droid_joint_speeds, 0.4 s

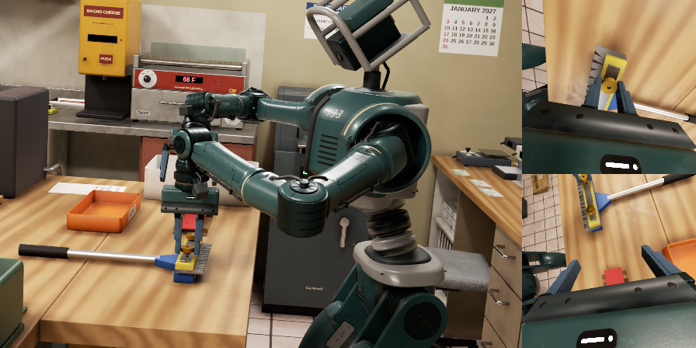R joints 87 60 -83 120 -74 55 -22, 415 -103 141, 13 65 -75, 98 -20 0, 110. L joints 68 47 -64 110 -101 103 143, 433 206 60, 0 0 -100, 100 -9 0, 26. Torso joints 384. Base. Camera 565 1830 518, -16 -97 -18, -99 15 7

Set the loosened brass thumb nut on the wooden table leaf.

[-0.01, 0.00, -0.01, 0.00, -0.01, -0.01, 0.00, 0.00, 0.10, 0.00, -0.01, 0.00, 0.07, 0.04, 0.33, 0.85, 0.004, 0.000, 0.000, 0.000]
